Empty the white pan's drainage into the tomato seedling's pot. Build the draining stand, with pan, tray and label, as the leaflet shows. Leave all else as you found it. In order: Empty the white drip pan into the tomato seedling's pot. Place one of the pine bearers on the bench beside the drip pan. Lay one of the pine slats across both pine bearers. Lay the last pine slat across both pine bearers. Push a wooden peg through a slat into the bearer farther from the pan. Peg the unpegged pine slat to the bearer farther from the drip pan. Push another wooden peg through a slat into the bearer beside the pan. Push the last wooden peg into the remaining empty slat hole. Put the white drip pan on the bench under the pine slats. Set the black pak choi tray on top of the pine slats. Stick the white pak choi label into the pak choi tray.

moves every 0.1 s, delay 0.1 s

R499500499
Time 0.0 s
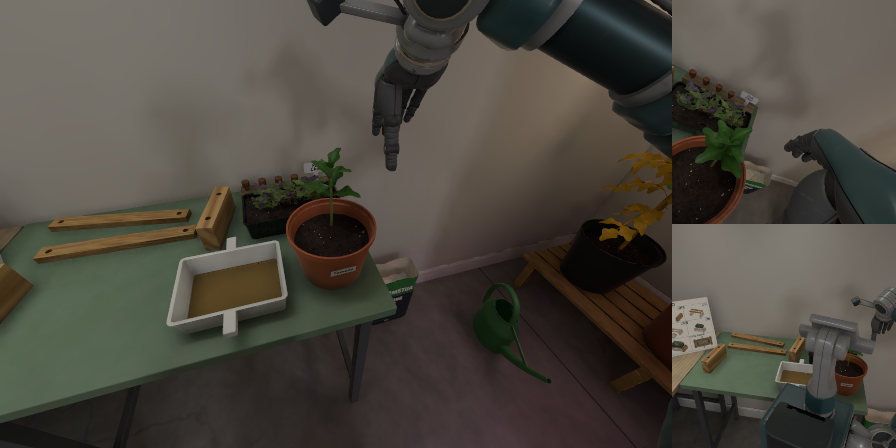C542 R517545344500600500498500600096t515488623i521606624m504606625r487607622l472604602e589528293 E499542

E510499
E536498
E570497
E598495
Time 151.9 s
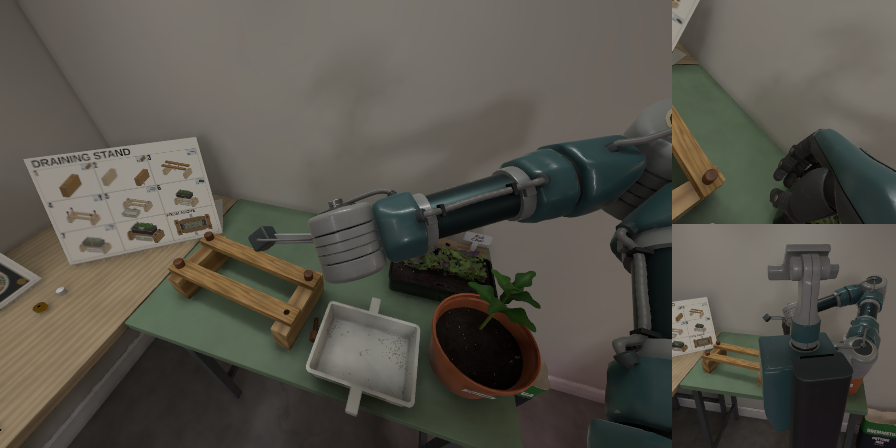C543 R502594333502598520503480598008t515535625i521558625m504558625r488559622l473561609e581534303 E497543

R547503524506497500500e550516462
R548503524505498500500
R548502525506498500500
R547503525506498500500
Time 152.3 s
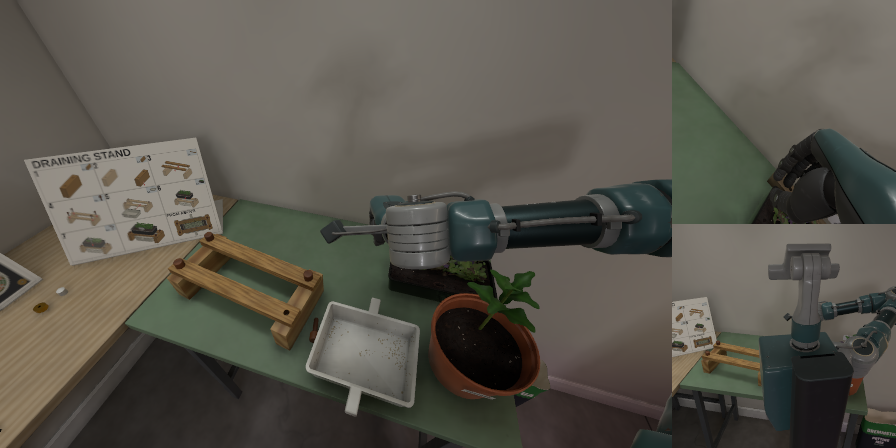C543 R521596344501596528499472596008t515535625i521558625m504558625r488559622l473561609e601541289 E497543

R546503523506498500500
R544502522505498500500e522512465
R535501518505498500500
R523501512
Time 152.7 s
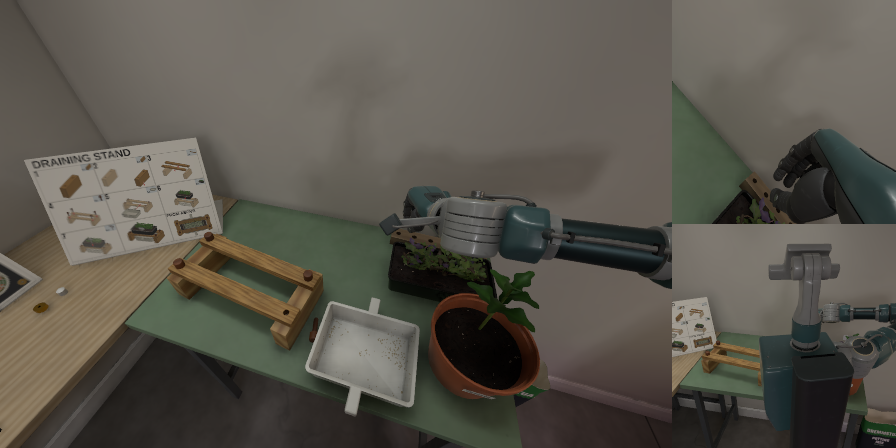C543 R540597355499594535497465594008t515535625i521558625m504558625r488559622l473561609e613548274 E497543

R511501505
R503500501501500500500
hold
hold
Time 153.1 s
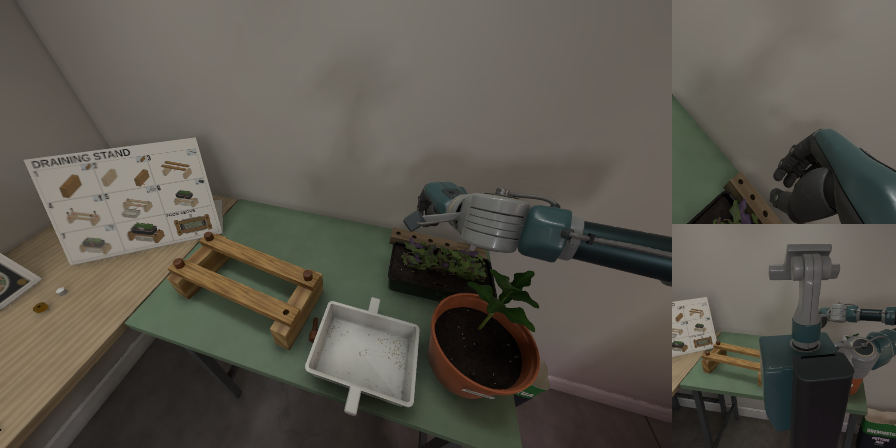C543 R547597358499593538496462593008t515535625i521558625m504558625r488559622l473561609e615549269 E497543

hold
R499499499
B499502499
B496509494
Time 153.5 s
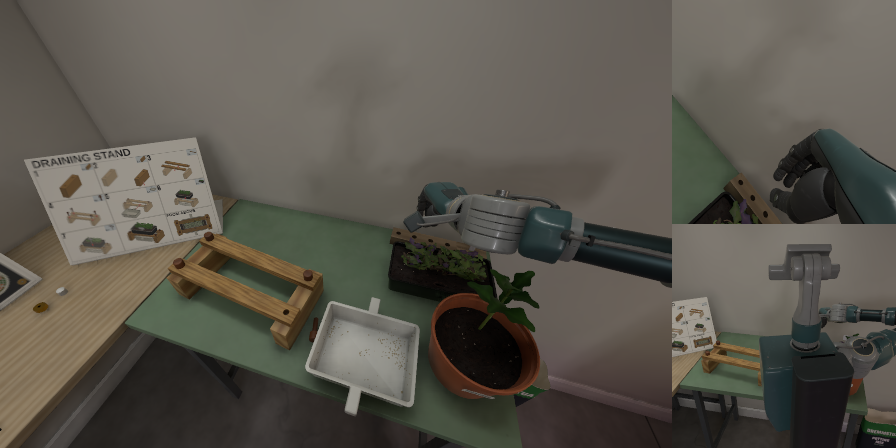C543 R547597358499592538496462592008t515535625i521558625m504558625r488559622l473561609e615549269 E497543

B492520488
B487531481
B483541476
B479549471
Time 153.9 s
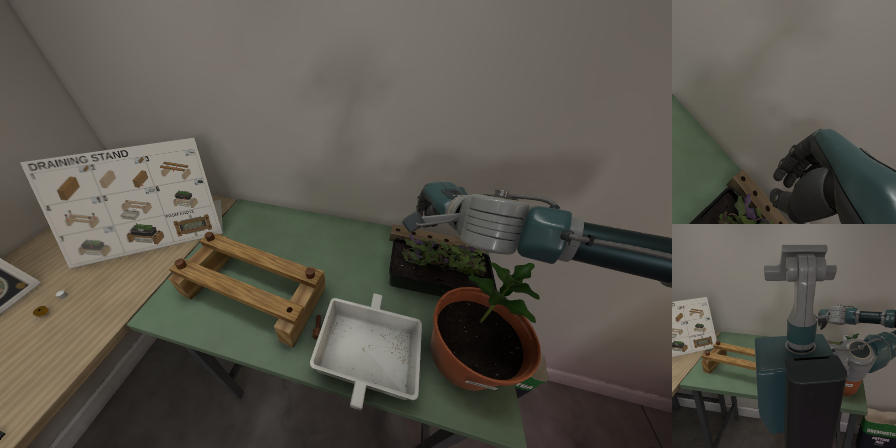C543 R546597358498593538496462592008t515535625i521558625m504558625r488559622l473561609e614549269 E497543

B477556467
B475561464
B475564462
B474566460
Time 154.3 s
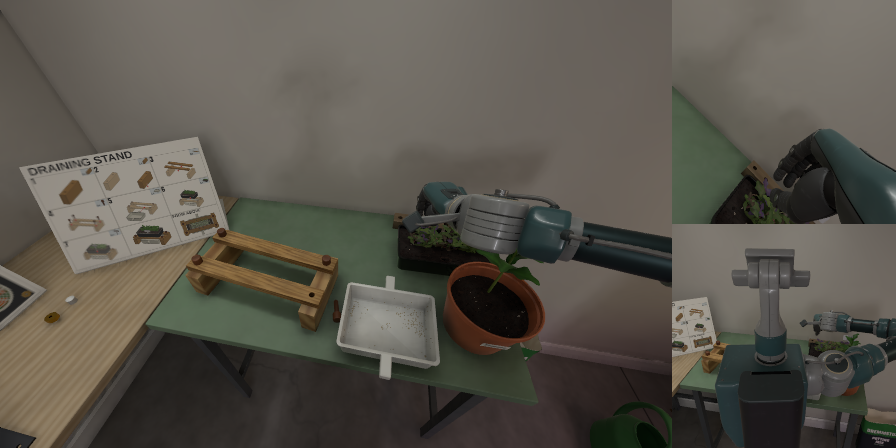C543 R546597358499592538496462592008t515535625i521558625m504558625r488559622l473561609e615549269 E497543

B474565460
B475563462
B477559465
B479553468
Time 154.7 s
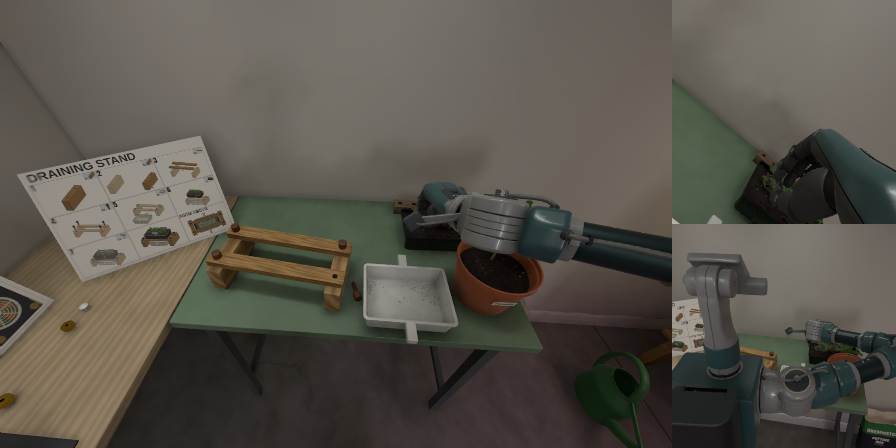C543 R547597358499592538496462592008t515535625i521558625m504558625r488559622l473561609e615549270 E497543

B481546472
B484537478
B488527484
B493516490
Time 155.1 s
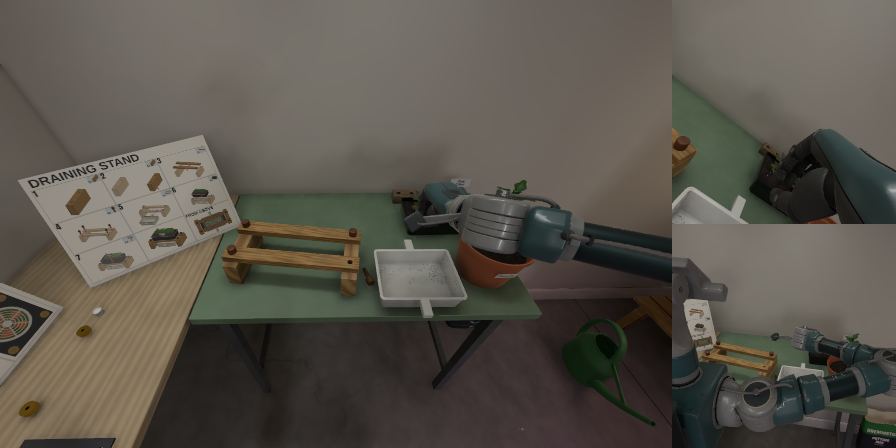C543 R547597359499592538496462592008t515535625i521558625m504558625r488559622l473561609e616550269 E497543

hold
hold
hold
hold
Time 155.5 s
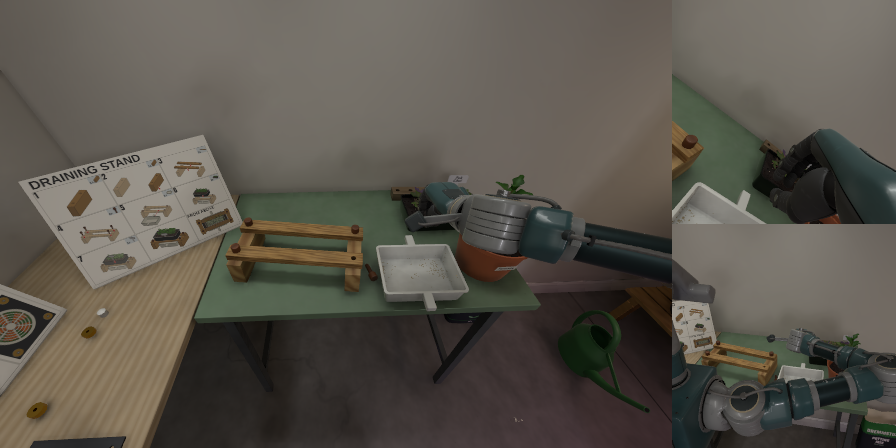C543 R547597359499592538496462592008t515535625i521558625m504558625r488559622l473561609e616550269 E497543

hold
hold
hold
hold
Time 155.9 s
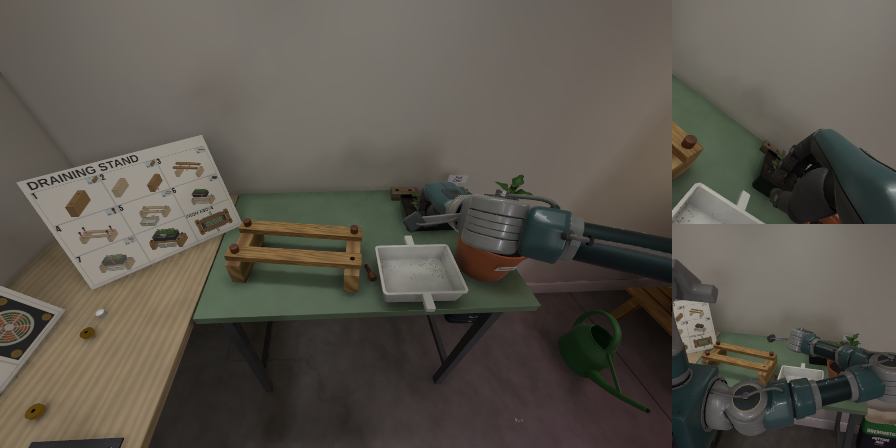C543 R547597358499592538496462592008t515535625i521558625m504558625r488559622l473561609e615549269 E497543

R499501499
R499509499
R500521499
R501536499
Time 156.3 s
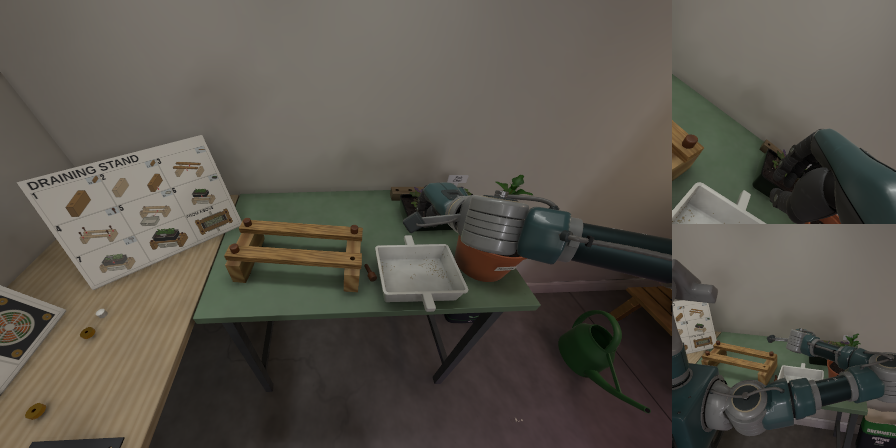C543 R547598358499592538496462592008t515535625i521558625m504558625r488559622l473561609e615550269 E497543

R501546499
R501550499500501500500e496514510
R501550499
R500547500
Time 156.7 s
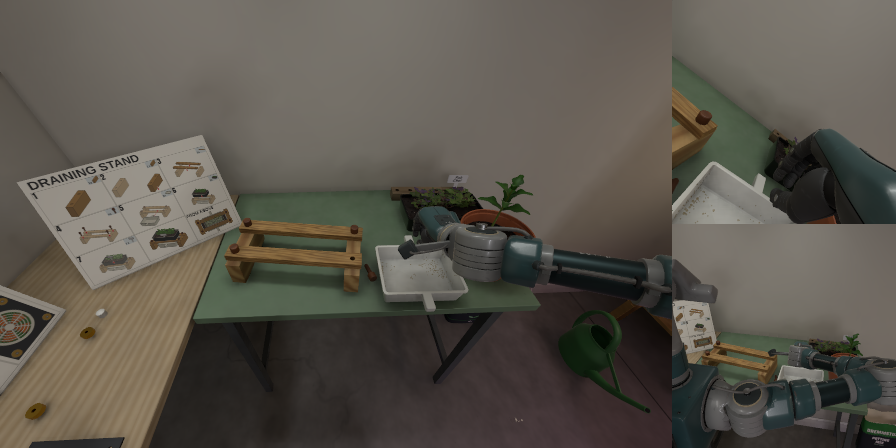C543 R547616359499593538496462592008t515535625i521558625m504558625r488559622l473561609e614555272 E497543

R499544502499500500500
R500539504e492514513
R499536505e491512514
R499531506
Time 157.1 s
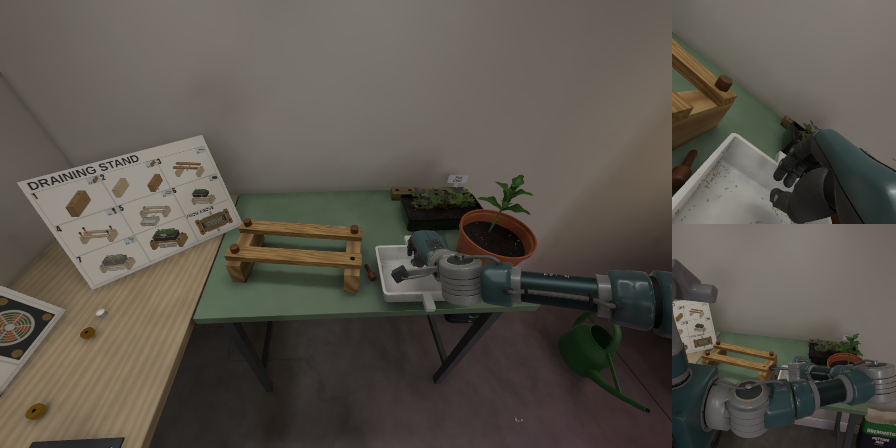C543 R548634360499593537497463593008t515535625i521558625m504558625r488559622l473561609e611562278 E497543

R499525509
R499514512
R498505515
R498500518
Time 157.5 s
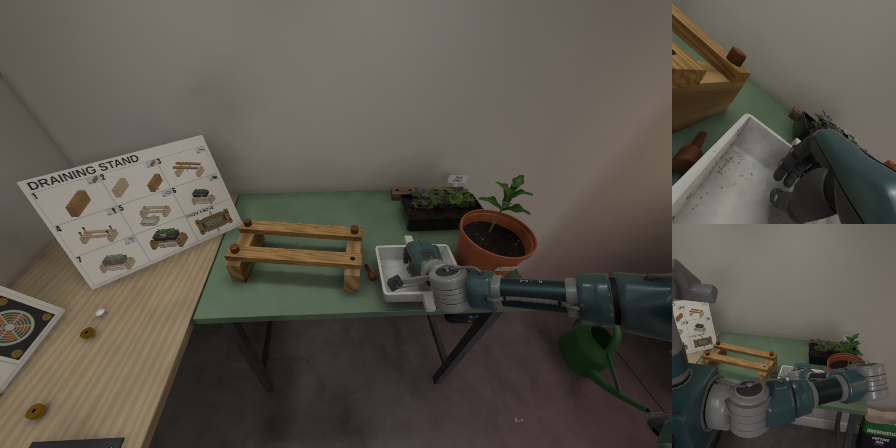C543 R548645364499593537497463593008t515535625i521558625m504558625r488559622l473561609e607566282 E497543

R498499520
R498498521
R499498521e491499511
R499499520e490499512
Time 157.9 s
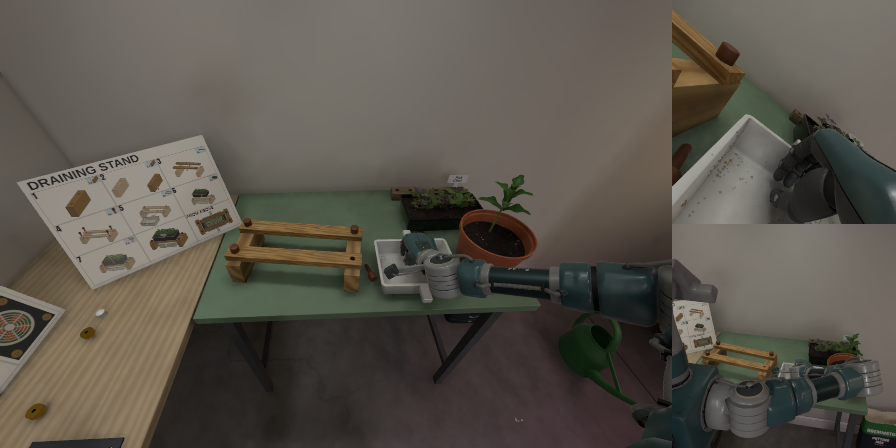C543 R547645372499593537497463593008t515535625i521558625m504558625r488559622l473561609e604567287 E497543

R498499520e490498512
R498499520e490501511
R498498520e490499511
R499499518
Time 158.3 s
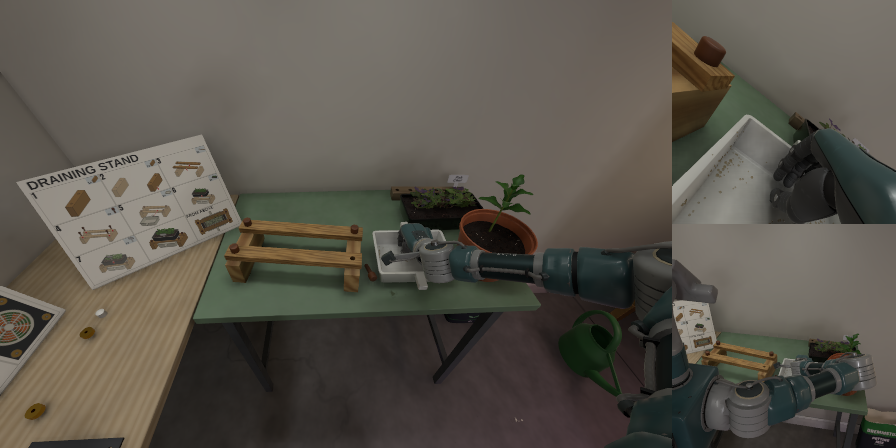C543 R547645381499593537497463593008t515535625i521558625m504558625r488559622l473561609e600566291 E497543

R498499516
R499499510
hold
hold
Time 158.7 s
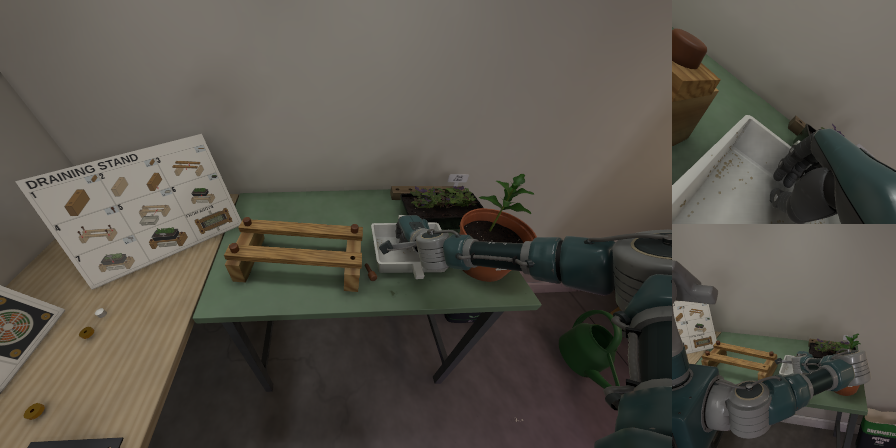C543 R547644387499593537497463593008t515535625i521558625m504558625r488559622l473561609e597566295 E497543

hold
R499490499t500494499i500506500m500506500r500506500l500506500
R499479499t500489499i500511500m500511500r500510500l500509500
R499468499t500489500i500511500m500511500r500510500l500509500e506481495
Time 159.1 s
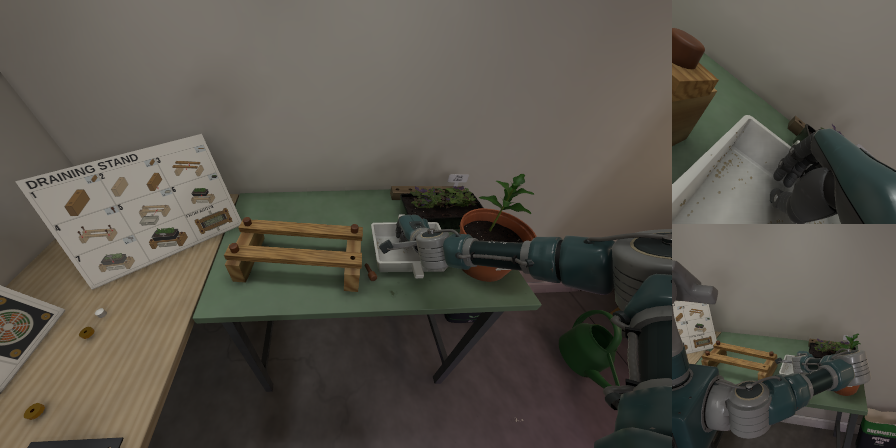C543 R547643387499593537497463593010t515534624i521559625m504560625r488560622l473562609e597565295 E497543

R499465497500498499500m500509500r500507500l500507500e507477495
R497465494501493498500m500503500e509478491
R496471489501487497500
R495477486502483496500
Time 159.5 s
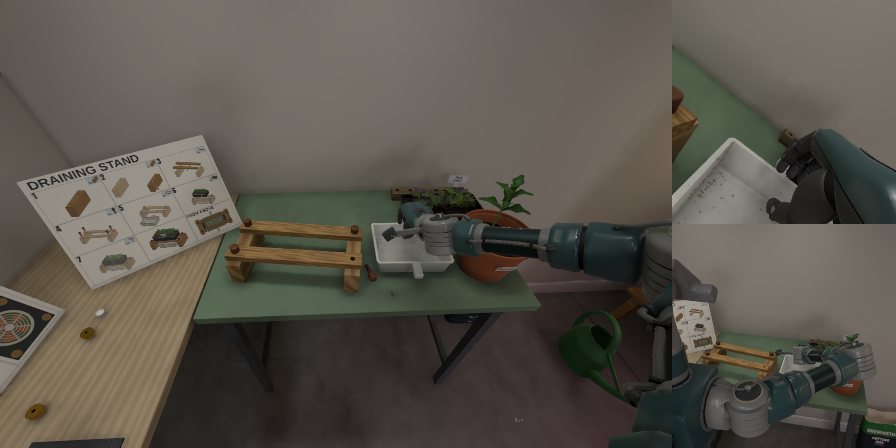C543 R546631386499593537493463592032t515524624i521570625m504571625r487570622l473572609e600558292 E497543

R494488484502481495500
R494493483502481495500
R494493484503480496500
R494493483503480496500
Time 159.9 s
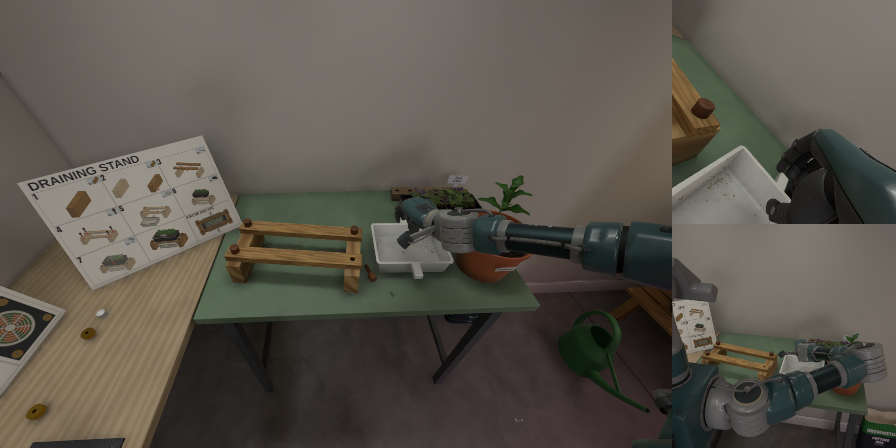C543 R544625381495592539467461586032t515523624i521570625m504571625r487571622l473573609e605554286 E497543

R494493483503480496500
R494492483503481497500
R495493483504481497500
R494492483504480497500
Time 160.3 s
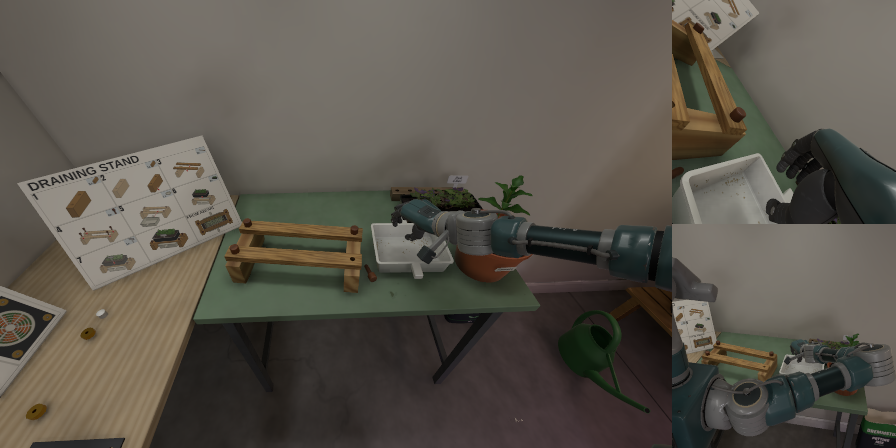C543 R542622374488590541443460572032t515523624i521570625m504571625r487571622l473573609e608551281 E497543

R494493483504480497500
R494492484504480498500
R494493484505481499500
R495493484505481499500e504506494
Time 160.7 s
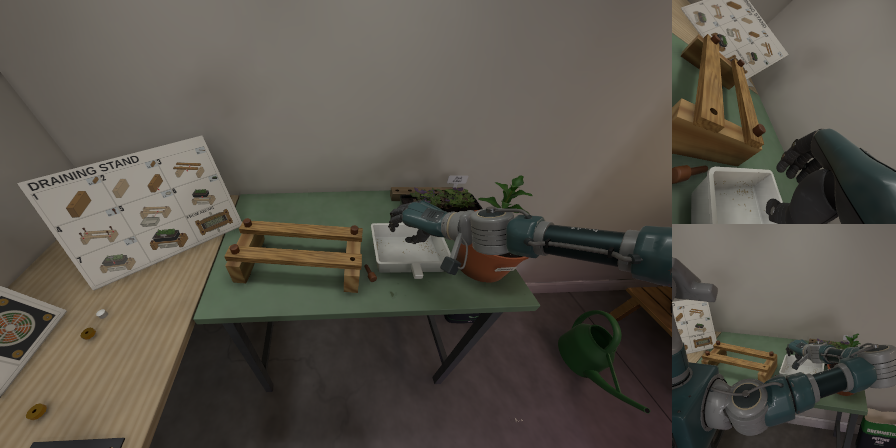C543 R539619368480588543424458550032t515523624i521570625m504571625r487571622l473573609e610549278 E497543

R495494483505481498500e504507494
R493496483507482497500e504507494
R491500483510483497500e503509496
R489506484513487495500e505513493
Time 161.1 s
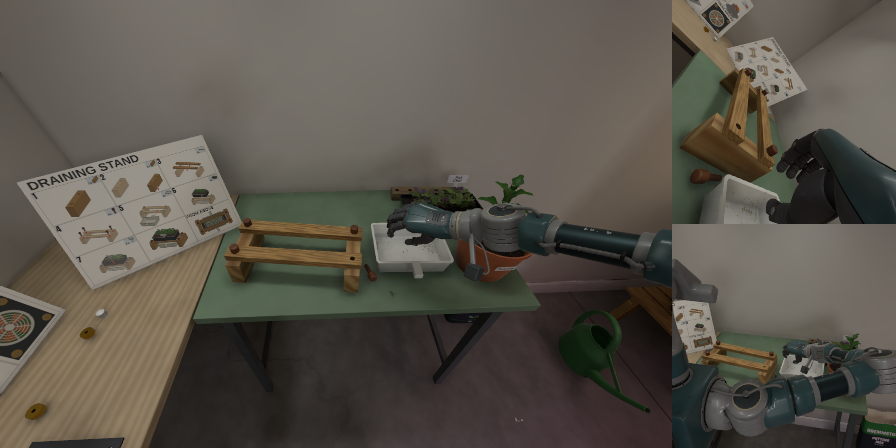C543 R537616362471585544413457524032t515523624i521570625m504571625r487571622l473573609e612551275 E497543

R488510485516491494500e506517491
R489513486518493494500
R489515487518494495500
R489515487519494496500
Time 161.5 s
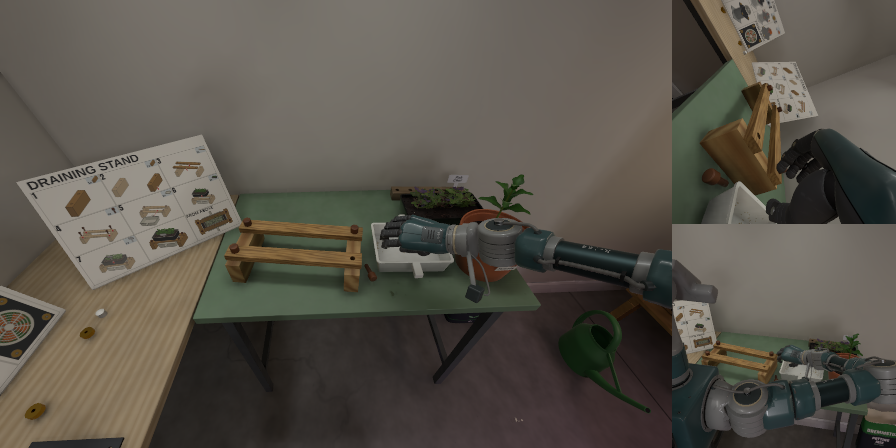C543 R533619356469577557408462502032t515523624i521570625m504571625r487571622l473573609e614557272 E497543

R489515487519493497500
R490515488519493498500
R490516488519493499500
R490520488519493499500
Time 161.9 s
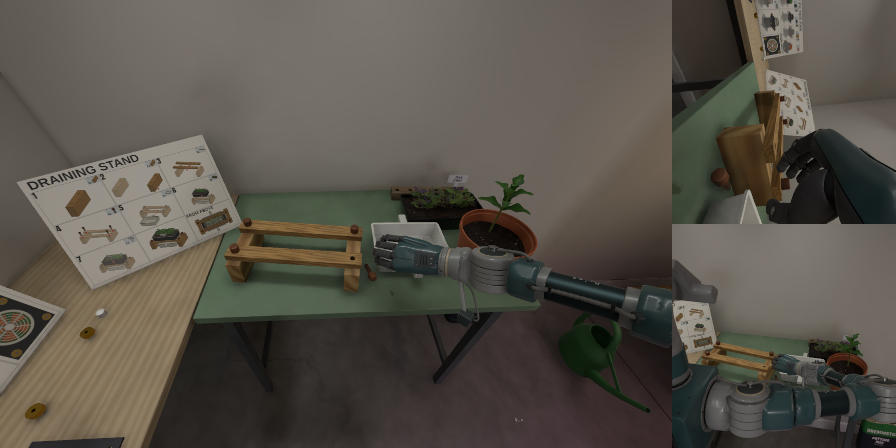C543 R529625352467561572407468484032t515523624i521570625m504571625r487571622l473573609e616568267 E497543

R491524489518494500500
R494526492512496500500
R497525496
R498515498502499500500
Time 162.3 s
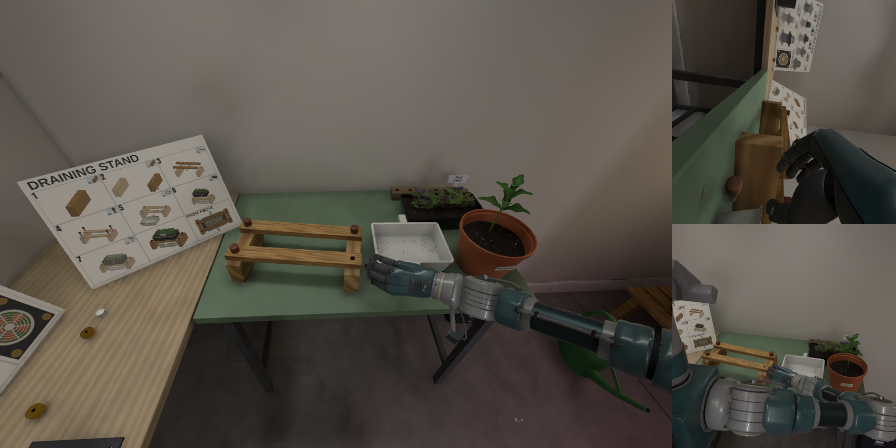C543 R526634349461543581408474470032t515523624i521570625m504571625r487571622l473573609e614581264 E497543

hold
hold
R500500499
hold
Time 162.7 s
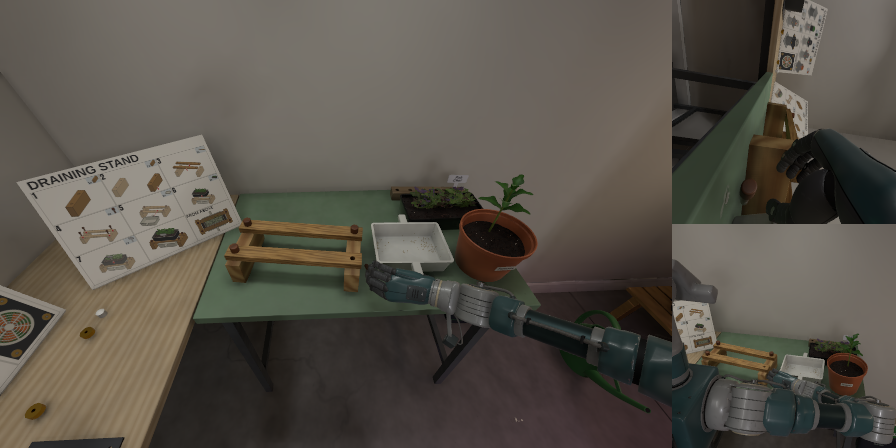C543 R525637349460542582409474469032t515523624i521570625m504571625r487571622l473573609e614584264 E497543

R498504502
R496508505
R496511506
R496511506
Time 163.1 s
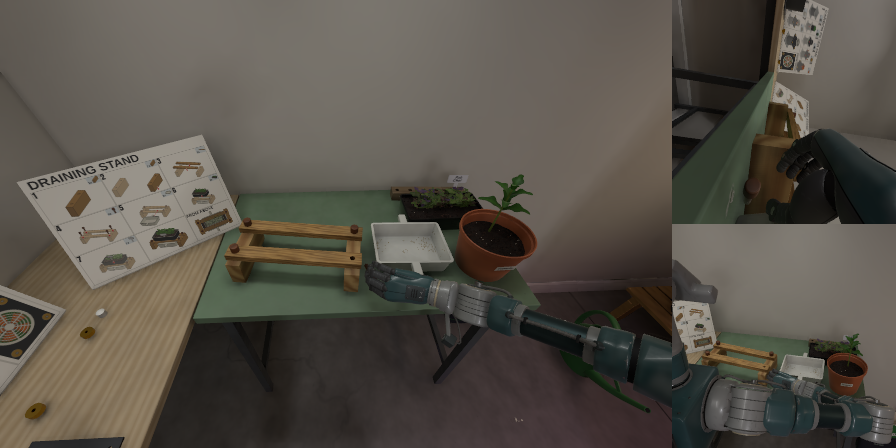C543 R525639350460542582409474469032t515523624i521570625m504571625r487571622l473573609e613585265 E497543

R496511505
R496511505
R496510505
R496509505
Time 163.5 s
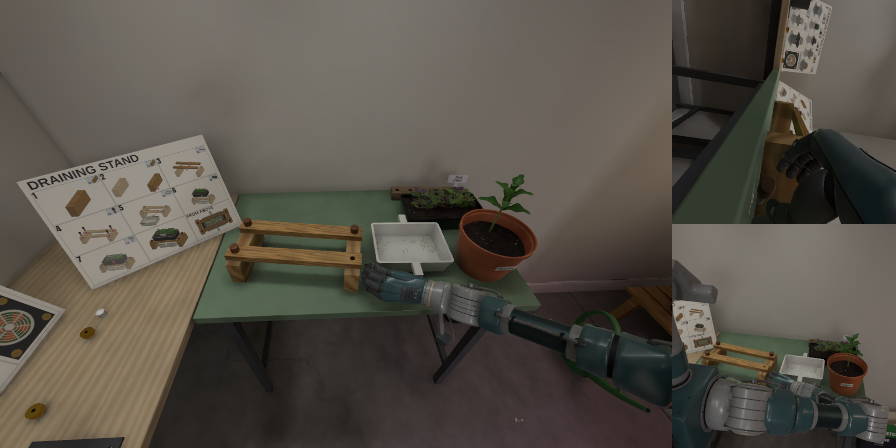C543 R524644353460542582409474469032t515523624i521570625m504571625r487571622l473573609e610588268 E497543

R497506503
hold
hold
hold
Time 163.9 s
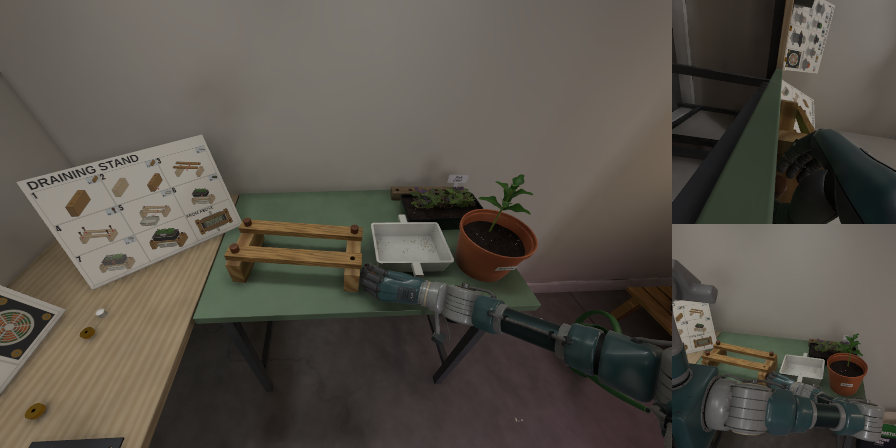C543 R523647354460542582409474469032t515523624i521570625m504571625r487571622l473573609e609590269 E497543

Rt500507500i500496500m500495500r500494500l500495500
Rt500512500i500490500m500489500r500489500l500489500
Rt500508500i500489500m500489500r500489500l500489500
Rt500505500i500496500m500495500r500495500l500495500
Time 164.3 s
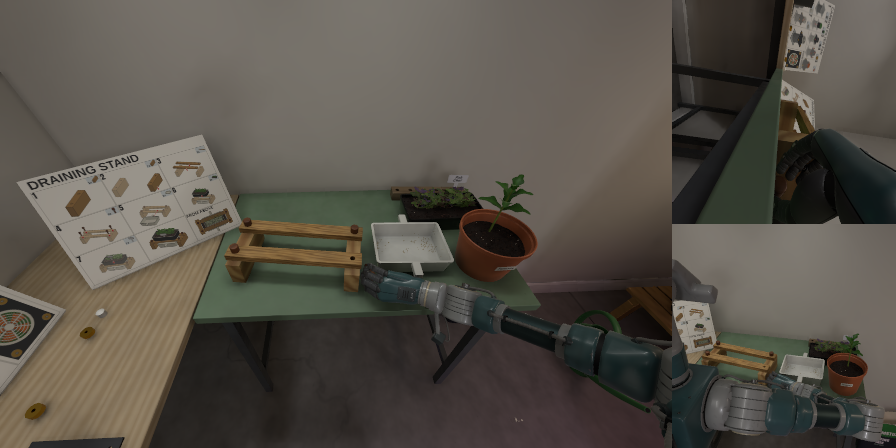C543 R523647354460542582409474469022t515529625i521566625m504566625r487565622l473568609e609590269 E497543

Rt501504499m501500500r500496500l500497500
Rt502514495i500494498m500499499
Rt503522492i499489496m500496498
Rt503523491i499486495
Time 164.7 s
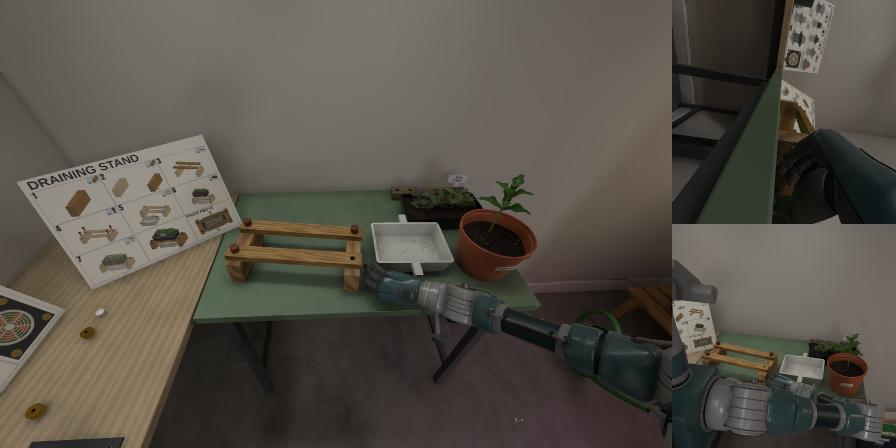C543 R523647354460542582409474469015t515533624i521564626m504561625r487558622l473561609e609590269 E497543

Ri499483494m501495498r500499500l500498500
hold
hold
R501493495t503517494i499485495
